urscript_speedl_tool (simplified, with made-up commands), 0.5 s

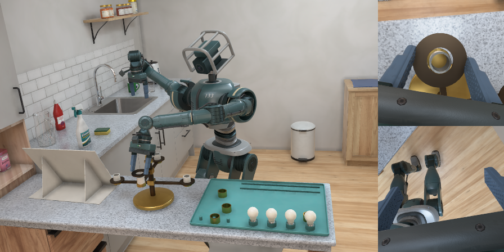R -311 483 2051, 0 100 0, -69 0 72, 110. L -277 698 1539, -22 92 -33, -84 -1 54, 66. Base. Camera 920, -3 32 95, 100 9 0

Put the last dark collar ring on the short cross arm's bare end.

right: speedl(in_tool([0.000, 0.000, 0.000, 0.00, 0.00, 0.00]), a=5)
right: rq_move(0)
left: speedl(in_tool([-0.015, 0.005, 0.012, 0.00, 0.00, 0.00]), a=5)
left: rq_move(117)
set_base([0.000, 0.000, 0.000])
